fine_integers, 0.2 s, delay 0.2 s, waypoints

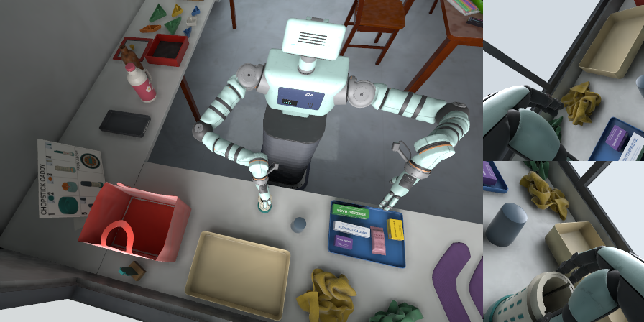R 504 -60 157, 0 1 -100, 93 38 0, 51, tips 12 7 106, 23 69 106, 3 72 106. L 465 343 393, 0 0 -100, -96 29 0, 81, tips 13 10 103, 18 -89 104, 3 -90 105. Base. Camera 789 -21 1183, -39 -17 -91, -24 97 -7
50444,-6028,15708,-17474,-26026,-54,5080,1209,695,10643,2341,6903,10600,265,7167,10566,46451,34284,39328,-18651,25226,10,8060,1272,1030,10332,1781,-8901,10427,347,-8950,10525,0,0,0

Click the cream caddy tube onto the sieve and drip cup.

50173,-6242,16197,-17542,-26142,-8,3573,1352,2763,10530,2213,5944,10511,279,6253,10419,46485,34273,39374,-18729,25147,9,8060,1272,1030,10332,1781,-8900,10427,347,-8950,10526,-10,11,-1
